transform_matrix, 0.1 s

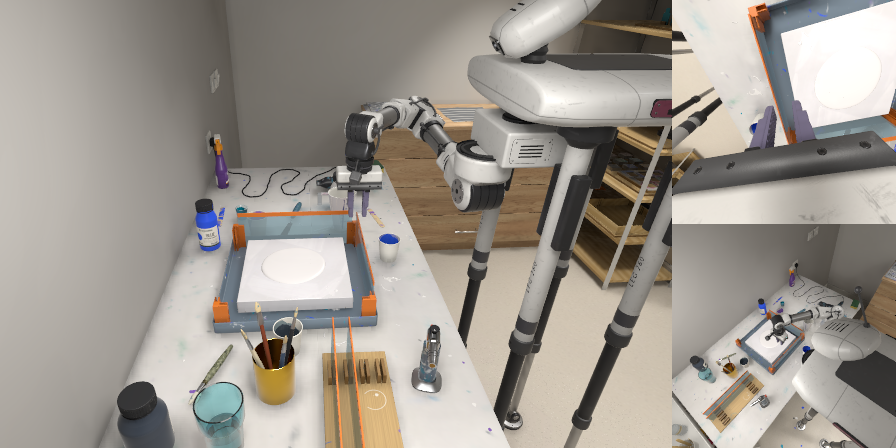R 529 -53 258, 0 0 -100, 100 -1 0, 24. Base. Camera 675 951 797, -8 -87 -50, -100 8 1
matrix: 0.012 1.000 0.003 0.529 1.000 -0.012 -0.005 -0.053 -0.004 0.003 -1.000 0.258; gripper: 0.024
base: 0.000 0.000 0.000

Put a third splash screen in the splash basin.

matrix: 0.015 1.000 0.003 0.550 1.000 -0.015 -0.002 -0.010 -0.002 0.003 -1.000 0.272
